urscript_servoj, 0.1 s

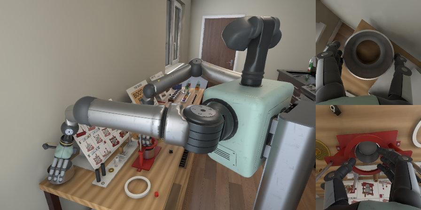R joints 107 -6 -118 79 -63 21 56, 529 76 118, 0 1 -100, -51 86 1, 60, tips 0 -40 145, 23 29 146, 0 37 147, -23 29 146. L joints 95 37 -127 54 -61 3 -99, 684 511 61, 17 30 -94, 87 -50 -1, 126, tips 0 74 145, 23 -73 147, 0 -72 147, -23 -72 147. Torso joints 811. Base. Camera -167 600 676, 71 -61 -36, -65 -76 1
servoj([1.8589, -0.1003, -2.0536, 1.3819, -1.1036, 0.3730, 0.9715]) # right
rq_move(135) # right
set_thumb([0.000, -0.040, 0.145]) # right
set_index([0.023, 0.029, 0.146]) # right
set_middle([0.000, 0.037, 0.147]) # right
set_ring([-0.023, 0.029, 0.146]) # right
servoj([1.6661, 0.6517, -2.2153, 0.9348, -1.0670, 0.0484, -1.7313]) # left
rq_move(0) # left
set_thumb([0.000, 0.074, 0.145]) # left
set_index([0.023, -0.073, 0.147]) # left
set_middle([0.000, -0.072, 0.147]) # left
set_ring([-0.023, -0.072, 0.147]) # left
set_torso([0.811])
set_base([0.000, 0.000, 0.0000])

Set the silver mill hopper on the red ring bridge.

servoj([1.8592, -0.0997, -2.0552, 1.3840, -1.1041, 0.3728, 0.9673]) # right
rq_move(140) # right
set_thumb([0.000, -0.041, 0.145]) # right
set_index([0.023, 0.030, 0.146]) # right
set_middle([0.000, 0.032, 0.147]) # right
set_ring([-0.023, 0.029, 0.147]) # right
servoj([1.6667, 0.6513, -2.2152, 0.9356, -1.0679, 0.0478, -1.7305]) # left
rq_move(27) # left
set_thumb([0.000, 0.065, 0.145]) # left
set_index([0.023, -0.063, 0.147]) # left
set_middle([0.000, -0.063, 0.146]) # left
set_ring([-0.023, -0.064, 0.147]) # left
set_base([0.000, 0.000, 0.0002])
